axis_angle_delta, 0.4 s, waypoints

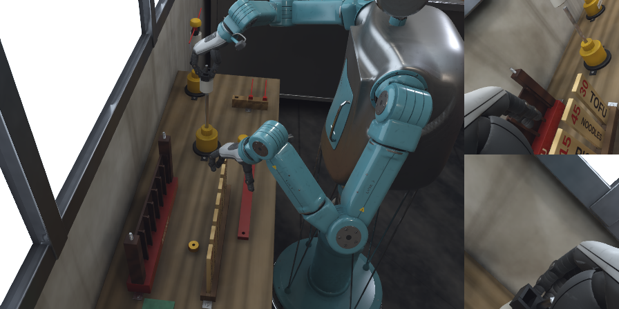R 521 -122 309, 0 -1 -100, 100 0 0, 19, tips 16 29 125, 21 63 125, 4 62 125. L 398 230 228, 0 0 -100, -82 57 0, 96, tips 15 12 123, 21 -106 124, 4 -106 125. Base. Camera 349 1058 1065, 5 -74 -68, -99 -10 4

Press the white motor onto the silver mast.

right position: -0.1 0.0 -0.9; rotation: 0.02 0.19 0.98 3.0; gripper: 0.4; thumb: 0.2 2.9 -1.1; index: 0.0 -1.7 -0.7; middle: 0.1 -1.1 -0.5
left position: 0.0 0.0 0.0
base: 0.0 0.0 0.0
